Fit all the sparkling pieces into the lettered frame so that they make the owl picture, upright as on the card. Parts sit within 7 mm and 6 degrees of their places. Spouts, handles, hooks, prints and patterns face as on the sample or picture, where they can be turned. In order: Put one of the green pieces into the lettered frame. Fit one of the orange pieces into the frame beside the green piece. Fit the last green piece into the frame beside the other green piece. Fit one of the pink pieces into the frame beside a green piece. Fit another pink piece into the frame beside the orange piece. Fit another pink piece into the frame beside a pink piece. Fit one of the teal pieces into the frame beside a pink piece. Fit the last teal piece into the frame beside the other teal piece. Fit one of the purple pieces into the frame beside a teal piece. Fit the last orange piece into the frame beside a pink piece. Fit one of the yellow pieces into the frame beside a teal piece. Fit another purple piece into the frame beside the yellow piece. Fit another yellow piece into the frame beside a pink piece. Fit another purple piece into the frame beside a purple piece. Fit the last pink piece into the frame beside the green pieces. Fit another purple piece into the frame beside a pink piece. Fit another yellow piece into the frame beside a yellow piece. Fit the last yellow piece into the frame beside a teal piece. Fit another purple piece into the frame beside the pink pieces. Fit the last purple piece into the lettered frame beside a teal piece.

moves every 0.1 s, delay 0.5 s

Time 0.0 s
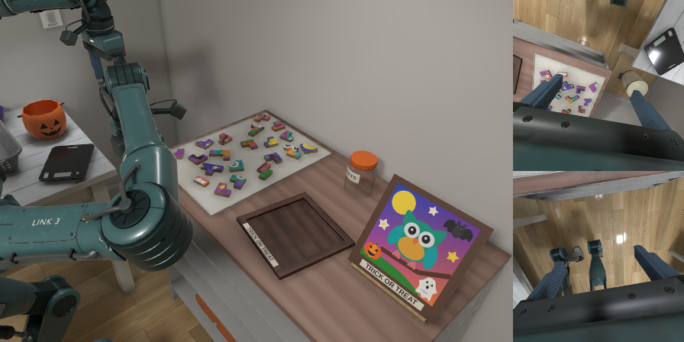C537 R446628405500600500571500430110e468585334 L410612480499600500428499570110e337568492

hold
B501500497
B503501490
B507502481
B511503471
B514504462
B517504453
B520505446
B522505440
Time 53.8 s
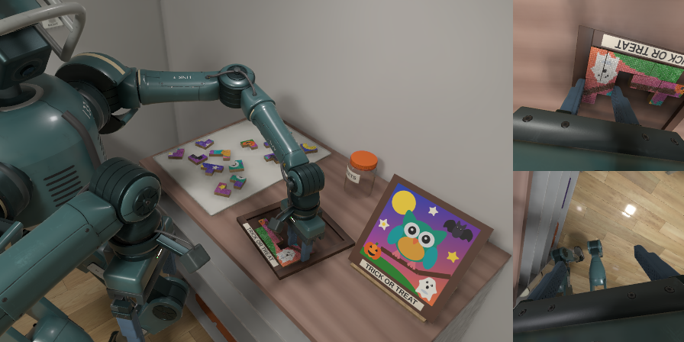C537 R463628336500600500479500402110e416586279 L525686412499600501452499587044e488607472

hold
hold
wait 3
L500491500
L500484501500500500507
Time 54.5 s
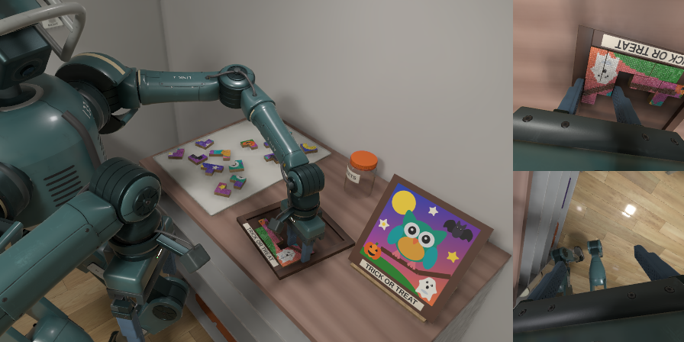C537 R463628336500600500479500402110e416586279 L525686412499600501452499587048e488608472

L500485508
L499490516500499500500
L500493526500497500500
L500494536500496500500
L500496545500496500500
L500497551500495500500
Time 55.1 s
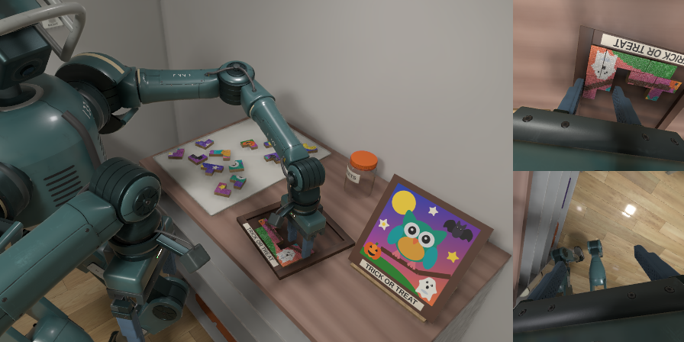C537 R463628336500600500479500402110e416586279 L525681414499600501452499587055e487605475

L500498556500495500500
L500498559500495501500e478496541
L500499558500495501500e478497536
L500499558500494500500e476498534
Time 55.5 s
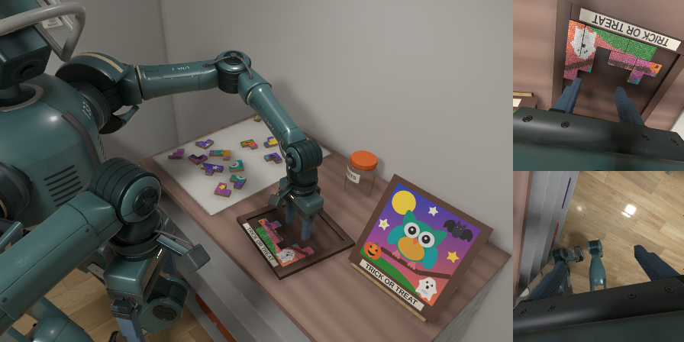C537 R463628336500600500479500402110e416586279 L524678429500600501447499585055e484603488

L499499560501494500500
L499499560501495500500
L500499559500495500500
L501498558500494500500
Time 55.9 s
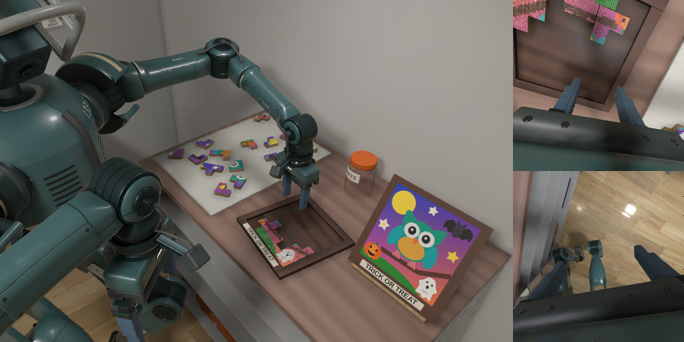C537 R463628336500600500479500402110e416586279 L524677454499600500440500580055e475602506

L500499559500494500500
L499499559501494500500
L500499559501495500500
L500499558500495500500
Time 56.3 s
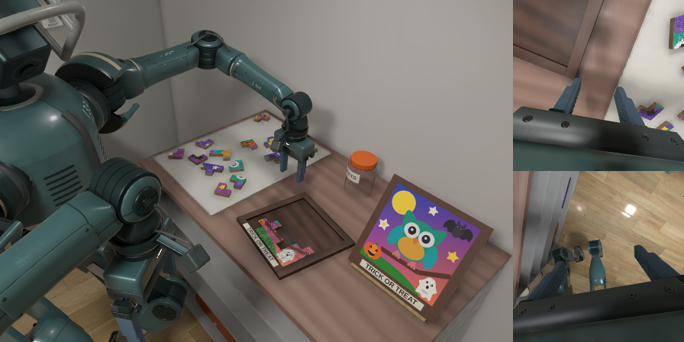C537 R463628336500600500479500402110e415586279 L524677480499600500434500575055e463602519

L500500555500495500500
L500501551501495500500
L500502542501496500500
Re500501500 L500503534500497500500e502499499
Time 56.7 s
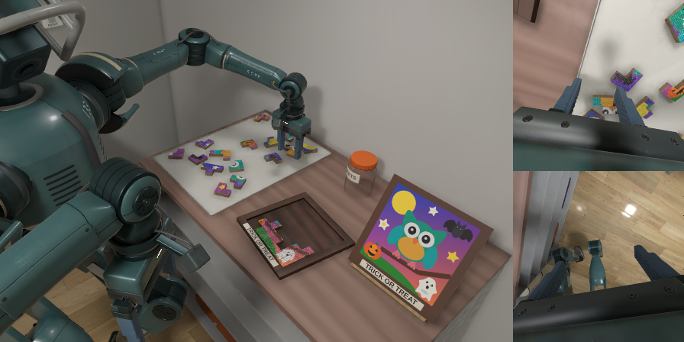C537 R463628336500600500479500402110e415586279 L524676506499600500428499569055e454604526

L500505524500498500500
L501505515501498500500
L500507507
L500508503
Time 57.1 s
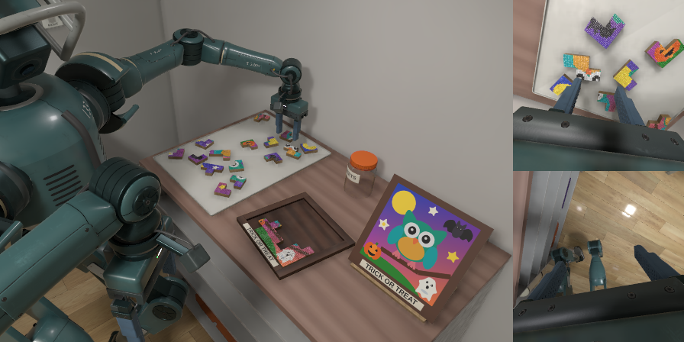C537 R463628336500600500479500402110e416586279 L524677529499600500423499563055e451605528

L500506500
hold
hold
hold
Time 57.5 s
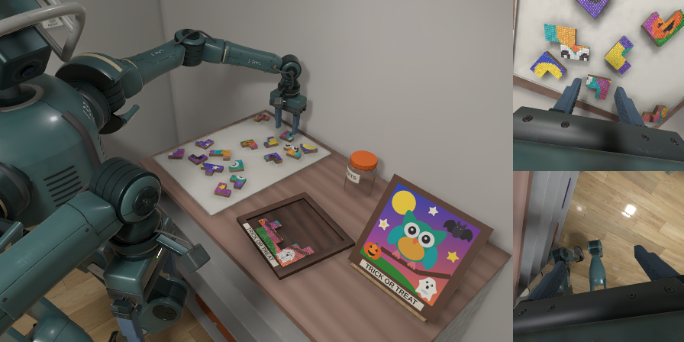C537 R463628336500600500479500402110e416586279 L524679536499600500421499561055e452605527

L501505500
L501511501
L500512501
L500510500
L500506500
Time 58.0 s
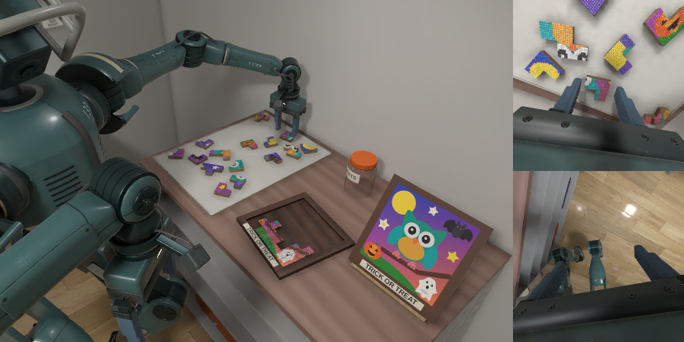C537 R463628336500600500479500402110e416586279 L524680536499600500421499561055e453606527

L500502500
hold
L500500500500500500487
hold
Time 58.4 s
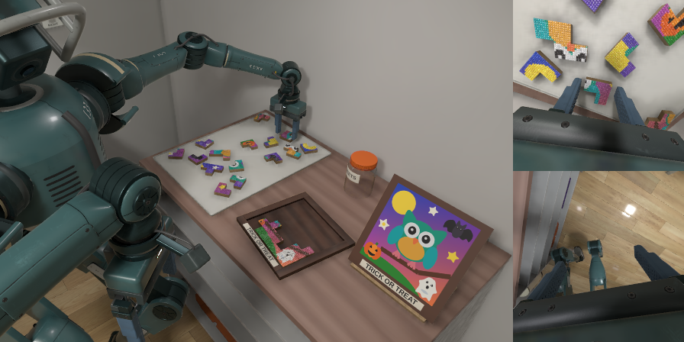C537 R463628336500600500479500402110e416586279 L524684537499600500421499561055e454607526

hold
hold
L500500500500500500497
hold
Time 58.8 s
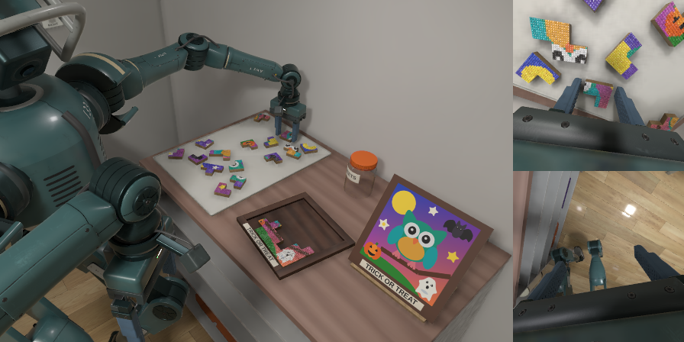C537 R463628336500600500479500402110e416586279 L524686536499600500421499561052e454607526

hold
L500491500
L500483499500499500500
L500485494500495500500
L501491487499491500500
L502494478499485500500
L502494470500480500500
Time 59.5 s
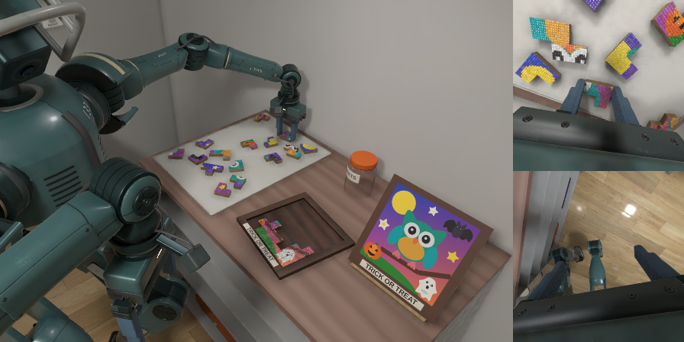C537 R463628336500600500479500402110e416586279 L524685536499600500421499561044e454607526

L503495462500475500500
L503497457499471500500
L503499454499468500500e508496494
L504499452500466500500e512493491
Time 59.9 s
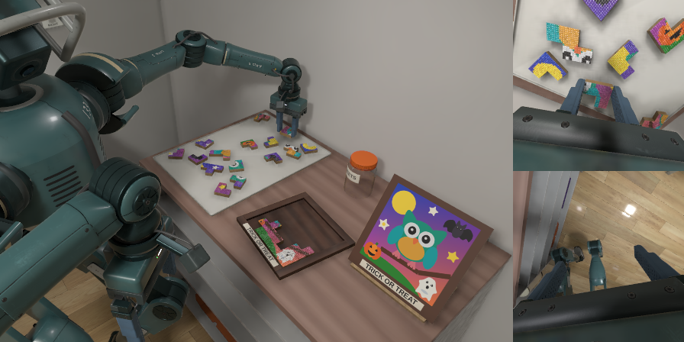C537 R463628336500600500479500402110e416586279 L524680533499600500415499553044e452605527

L504499451500465500500
L503499450499465500500
L503500451499466500500
L503500452499466500500
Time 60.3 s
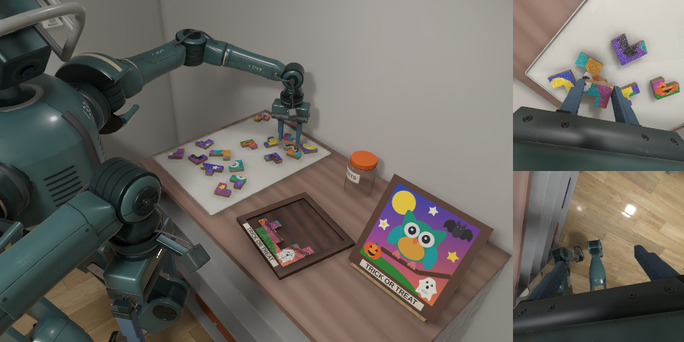C537 R463628336500600500479500402110e416586279 L525678515499600499401499516044e455604526

L504499451499465500500
L504499451500465501500
L503499451500466501500
L503499452500466500500e520495475
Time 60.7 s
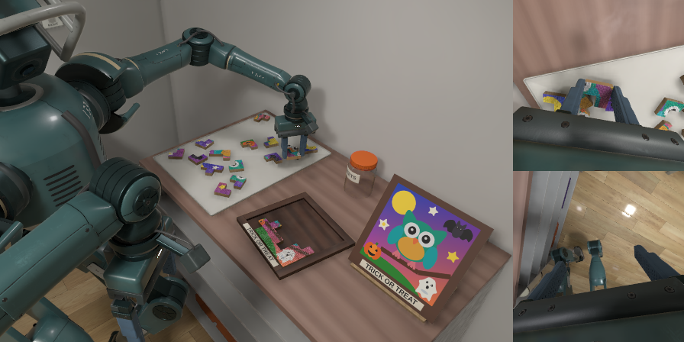C537 R463628336500600500479500402110e416586279 L527677494500600500406500465044e461602520

L503499452499466500500e520493472
Re499499500 L504499451499465500500e520497469
L504499451500466500500
L503500451500466500500
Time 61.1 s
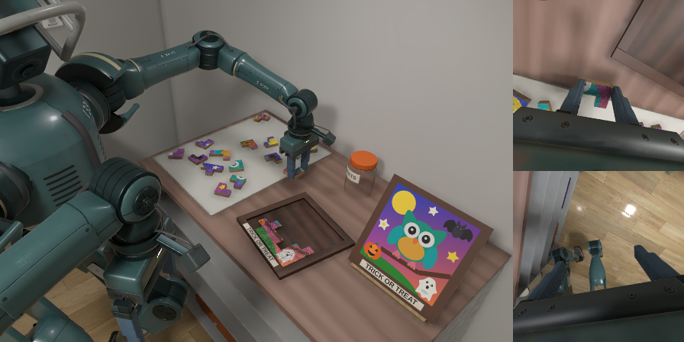C537 R463628336500600500479500402110e416586279 L529677472500600500437500422044e470602511

L503501454500468500500
L503501459500471500500
L502502465499475500500
L502504472499479500500
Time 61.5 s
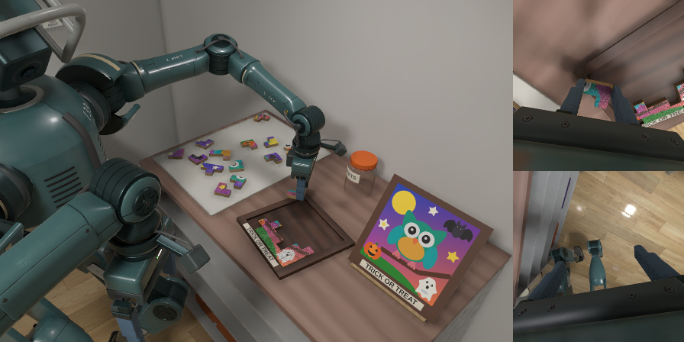C537 R463628336500600500479500402110e415585280 L530677450500600500484500401044e479600498

L501505480500486500500
L501506487500491500500
L501507494
L500508499
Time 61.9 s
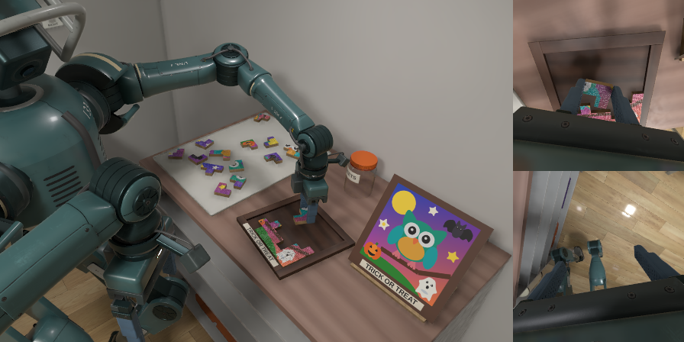C537 R463628336500600500479500402110e415586280 L532677431500600501530501405044e485601484

L500505500
L500502500500500500500
L500500500
hold
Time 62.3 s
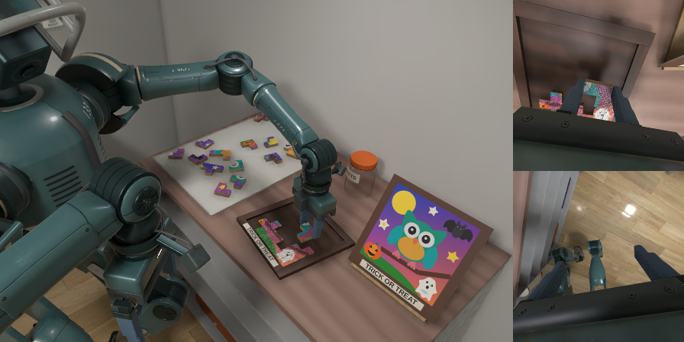C537 R463628336500600500479500402110e415586280 L532680423500600501548501412044e487603478

hold
hold
L499501501500499500500
L499504501
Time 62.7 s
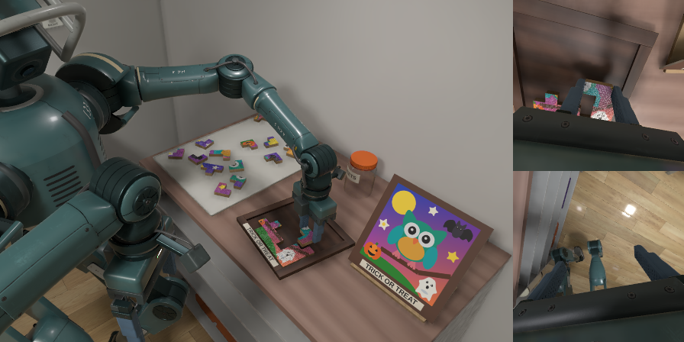C537 R463628336500600500479500402110e415586280 L532682423500600500548501412044e487603477

L500507500
L500508499
L500507499
L500505499
L500503500
hold
